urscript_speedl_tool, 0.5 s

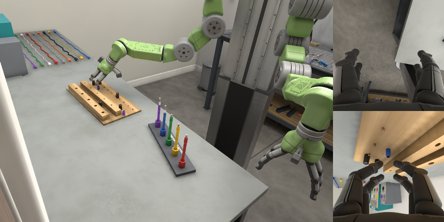R -337 602 1202, -59 79 14, -23 0 -97, 22, tips 18 -19 147, 18 19 147, -18 19 147, -18 -19 147. L 378 492 470, 0 100 0, -76 0 65, 126, tips 18 74 147, 18 -74 147, -18 -74 147, -18 74 147. Base. Camera 670, 4 54 84, 100 -8 0

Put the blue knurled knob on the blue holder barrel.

speedl(in_tool([0.003, 0.002, 0.003, 0.00, 0.00, 0.00]), a=5) # right
rq_move(211) # right
set_thumb([0.000, 0.000, 0.000]) # right
set_index([0.000, 0.000, 0.000]) # right
set_middle([0.000, 0.000, 0.000]) # right
set_ring([0.000, 0.000, 0.000]) # right
speedl(in_tool([0.000, 0.000, 0.000, 0.00, 0.00, 0.00]), a=5) # left
rq_move(0) # left
set_thumb([0.000, 0.000, 0.000]) # left
set_index([0.000, 0.000, 0.000]) # left
set_middle([0.000, 0.000, 0.000]) # left
set_ring([0.000, 0.000, 0.000]) # left
set_base([0.000, 0.000, 0.000])
